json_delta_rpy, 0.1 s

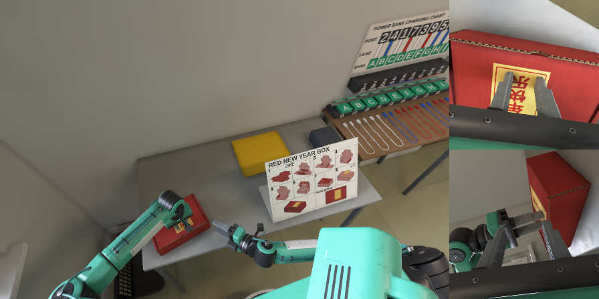R 460 130 936, 77 62 -16, -17 -4 -99, 50. L 536 265 887, 1 0 -100, -22 98 0, 30. Base. Camera 89 167 1872, 61 -15 -78, -31 -95 -5

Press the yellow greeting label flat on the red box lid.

{"right": {"position": {"x": 0.4, "y": 0.1, "z": -0.2}}, "left": {"position": {"x": -0.1, "y": 1.9, "z": 7.7}, "grip": 0.30}}
